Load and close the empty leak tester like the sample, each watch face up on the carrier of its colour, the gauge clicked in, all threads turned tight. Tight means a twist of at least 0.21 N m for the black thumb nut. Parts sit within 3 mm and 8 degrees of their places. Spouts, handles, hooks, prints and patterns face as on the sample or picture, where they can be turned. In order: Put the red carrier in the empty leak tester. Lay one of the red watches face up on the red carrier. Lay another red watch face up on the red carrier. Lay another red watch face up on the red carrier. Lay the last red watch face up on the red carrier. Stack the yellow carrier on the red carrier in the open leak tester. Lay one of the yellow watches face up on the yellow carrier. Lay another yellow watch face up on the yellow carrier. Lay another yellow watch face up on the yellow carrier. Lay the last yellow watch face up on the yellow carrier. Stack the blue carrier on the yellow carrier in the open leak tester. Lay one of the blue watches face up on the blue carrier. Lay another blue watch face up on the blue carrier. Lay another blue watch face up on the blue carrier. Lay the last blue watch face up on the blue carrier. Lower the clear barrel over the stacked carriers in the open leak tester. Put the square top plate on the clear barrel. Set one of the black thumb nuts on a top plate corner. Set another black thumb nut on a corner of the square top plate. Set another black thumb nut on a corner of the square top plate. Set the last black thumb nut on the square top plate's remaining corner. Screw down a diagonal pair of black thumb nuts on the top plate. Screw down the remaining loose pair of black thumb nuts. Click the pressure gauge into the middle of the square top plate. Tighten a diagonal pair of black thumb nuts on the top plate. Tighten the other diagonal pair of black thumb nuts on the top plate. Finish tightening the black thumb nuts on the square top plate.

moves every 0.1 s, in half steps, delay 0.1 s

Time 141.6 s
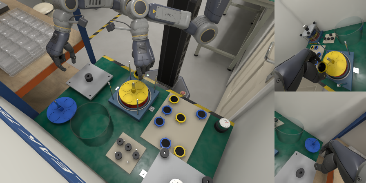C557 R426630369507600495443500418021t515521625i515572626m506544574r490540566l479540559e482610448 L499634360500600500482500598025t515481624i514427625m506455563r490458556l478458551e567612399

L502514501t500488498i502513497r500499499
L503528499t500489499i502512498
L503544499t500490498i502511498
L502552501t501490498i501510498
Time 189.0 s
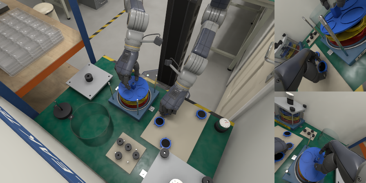C557 R493639352515598488441499419022t515521624i515572626m506543574r490541566l478539559e493612454 L530667335505600495572500569024t515480624i515426625m506456569r490460561l480460555e584612422

R477430507499500502500 L499466502t500486497m500500497r500500497l500500498
R443452516501500503500 L495446507500492500500
R410486526503500503500 L491428511500480500500m500500497r499499498l500499498
R395502530503498503500 L485422513500472500500
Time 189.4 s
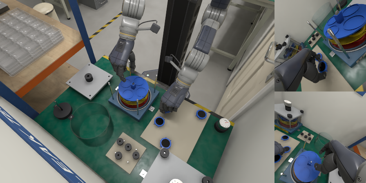C557 R486627353514598488441499419022t515521624i515572626m506543574r490541566l478539559e493612451 L530661335505600495571500571024t515480624i515426625m506456566r491460558l479460553e584612423

R395504530503498503500 L485422515500468500500
R395504530503500503500 L482422516500466500500t502486498m500499499r500499499l500499499
R396504528503500503500 L482422516500464500500
R398504527503498503500 L482426516500464500500
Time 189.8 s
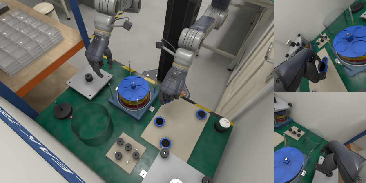C557 R463628359512599491442499419022t515521624i515572626m506543574r490541566l478539559e490612453 L526644338506600496553501585024t515480624i515426625m506456564r490459557l478459551e585613421

R397504529503498503500 L479432519502466501500m500499499r500498499
R397504529505500504500 L471446526502466501500
R401504526502500505500 L460460535501466498500
R420504523503500503500 L451476542501466498500
